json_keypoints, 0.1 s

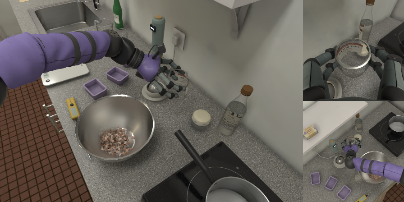R 622 552 996, 84 -8 -53, -9 -100 0, 57, tips 19 -37 146, 18 37 146, -18 40 146, -18 -40 146. Camera 518 82 1432, 3 67 -75, 100 -2 2
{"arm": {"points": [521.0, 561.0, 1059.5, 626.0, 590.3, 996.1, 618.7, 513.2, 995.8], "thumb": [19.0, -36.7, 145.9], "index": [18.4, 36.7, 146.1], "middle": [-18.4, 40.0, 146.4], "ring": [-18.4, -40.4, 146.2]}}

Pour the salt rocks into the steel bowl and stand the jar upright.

{"arm": {"points": [526.5, 569.6, 1019.8, 631.3, 589.6, 956.5, 624.4, 527.0, 956.5], "thumb": [18.7, -9.1, 138.9], "index": [18.4, -4.3, 132.1], "middle": [-18.4, -2.1, 132.5], "ring": [-18.4, 1.4, 133.2]}}
